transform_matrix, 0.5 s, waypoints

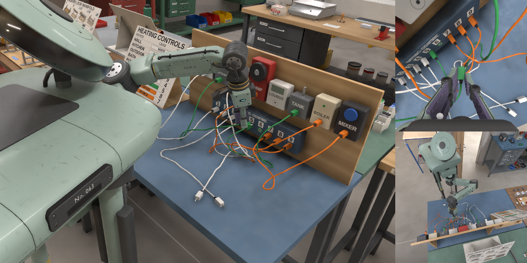R 685 -199 1012, 28 -12 -95, -82 -55 -17, 14. Base. Camera -258 -466 1558, 78 35 -52, 44 -90 5
matrix: 0.502 -0.820 0.276 0.685 -0.829 -0.547 -0.117 -0.199 0.247 -0.170 -0.954 1.012; gripper: 0.014
base: 0.000 0.000 0.000

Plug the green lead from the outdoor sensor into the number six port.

matrix: 0.873 -0.361 0.327 0.755 -0.417 -0.901 0.119 -0.218 0.251 -0.240 -0.938 0.957; gripper: 0.000
